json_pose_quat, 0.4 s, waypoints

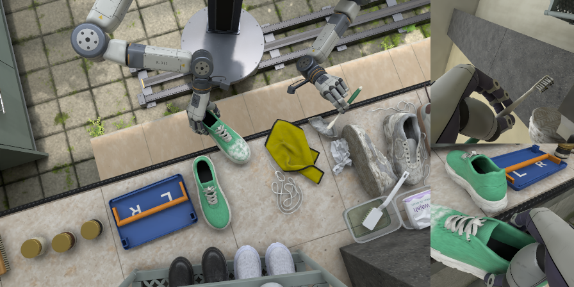R 545 -29 40, 28 42 -86, 83 -55 0, 57, tips 15 13 124, 20 85 126, 4 85 125, -12 83 121, -27 83 109. L 484 412 85, 76 65 2, -21 27 -94, 6, tips 16 -34 124, 23 -56 126, 6 -54 123, -10 -43 56, -22 -42 51. Base. Camera 752 -11 1066, -13 0 -99, -5 100 0
{"right": {"position": [0.545, -0.029, 0.040], "rotation": [0.123, -0.850, -0.457, -0.229], "gripper": 0.057, "thumb": [0.015, 0.013, 0.124], "index": [0.020, 0.085, 0.126], "middle": [0.004, 0.085, 0.125], "ring": [-0.012, 0.083, 0.121], "little": [-0.027, 0.083, 0.109]}, "left": {"position": [0.484, 0.412, 0.085], "rotation": [0.690, -0.577, 0.398, -0.183], "gripper": 0.006, "thumb": [0.016, -0.034, 0.124], "index": [0.023, -0.056, 0.126], "middle": [0.006, -0.054, 0.123], "ring": [-0.010, -0.043, 0.056], "little": [-0.022, -0.042, 0.051]}, "base": [0.000, 0.000, 0.000]}

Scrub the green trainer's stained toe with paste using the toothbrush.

{"right": {"position": [0.545, -0.029, 0.041], "rotation": [0.123, -0.850, -0.459, -0.228], "gripper": 0.042, "thumb": [0.015, 0.040, 0.119], "index": [0.021, 0.071, 0.125], "middle": [0.004, 0.076, 0.124], "ring": [-0.012, 0.078, 0.120]}, "left": {"position": [0.497, 0.337, 0.127], "rotation": [0.654, -0.600, 0.386, -0.252], "gripper": 0.000, "thumb": [0.017, -0.044, 0.121], "index": [0.022, -0.050, 0.123], "middle": [0.006, -0.050, 0.122], "little": [-0.022, -0.042, 0.052]}}
